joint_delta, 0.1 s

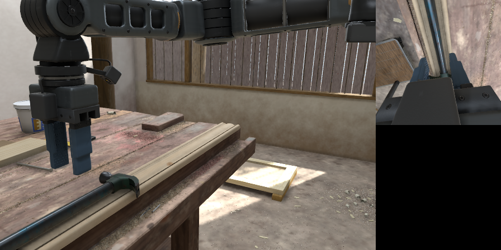R joints 8 84 -90 86 84 -89 -7, 817 330 107, -1 1 -100, 100 -8 -1, 41. Torso joints 220. Camera 461 660 289, 40 -88 -26, -91 -42 0

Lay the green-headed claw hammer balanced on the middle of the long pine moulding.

R500501501500501499500500
